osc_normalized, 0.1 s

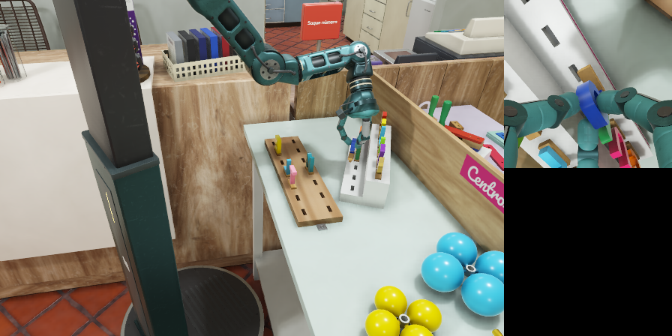R 496 -217 112, 2 -1 -100, 41 91 0, 16, tips 0 -15 151, 15 9 152, -14 8 151. Base. Camera -312 -825 677, 48 67 -56, 81 -58 -1

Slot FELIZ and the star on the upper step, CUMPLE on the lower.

[0.007, -0.024, -0.024, 0.000, 0.000, 0.000, 0.99, 0.000, 0.000, 0.000, 0.000, 0.000, 0.000, 0.000, 0.000, 0.000, 0.000, 0.000, 0.000]
